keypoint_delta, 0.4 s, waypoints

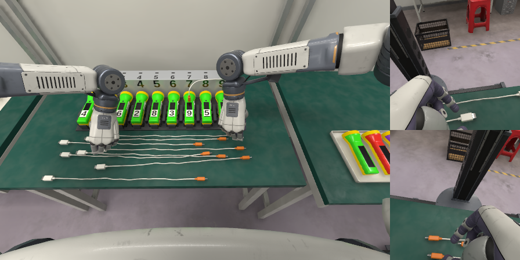R 156 482 327, 37 92 12, -28 23 -93, 10, tips 15 29 124, 15 64 126, 6 44 74, -10 40 66, -21 39 60. L -320 493 285, -48 88 1, -23 -14 96, 13, tips 15 -27 124, 15 -67 126, 6 -43 74, -10 -40 67, -21 -39 59. Base. Head 0 55. Camera 606, 0 82 57, 100 0 0

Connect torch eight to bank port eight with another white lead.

R491592488549476480569462476t500500500i500501500m500500500r500500500l500500500 L508577494471482493461473482t500500500i500500500m500500500r500500499l500500500
